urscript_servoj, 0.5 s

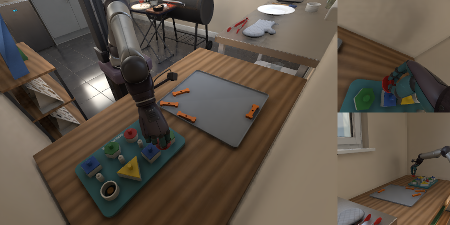R joints 12 45 -12 58 15 41 -10, 733 -201 116, -1 0 -100, 96 -28 -1, 7, tips 15 32 124, 24 55 126, 6 53 125, -10 43 56, -22 42 51. Torso joints 537. Base. Camera 1000 -356 564, -56 41 -72, 64 77 -7
servoj([0.2112, 0.7894, -0.2141, 1.0075, 0.2588, 0.7222, -0.1686])
rq_move(235)
set_thumb([0.015, 0.032, 0.124])
set_index([0.024, 0.055, 0.126])
set_middle([0.006, 0.053, 0.125])
set_ring([-0.010, 0.043, 0.056])
set_little([-0.022, 0.042, 0.051])
set_torso([0.537])
set_base([0.000, 0.000, 0.0000])

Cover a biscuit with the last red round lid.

servoj([0.4210, 0.9432, -0.2285, 0.7358, 0.2896, 0.8336, -0.1805])
rq_move(255)
set_thumb([0.017, 0.043, 0.121])
set_index([0.023, 0.047, 0.123])
set_middle([0.006, 0.049, 0.123])
set_ring([-0.010, 0.042, 0.056])
set_little([-0.021, 0.041, 0.051])
set_base([0.000, 0.000, -0.0001])
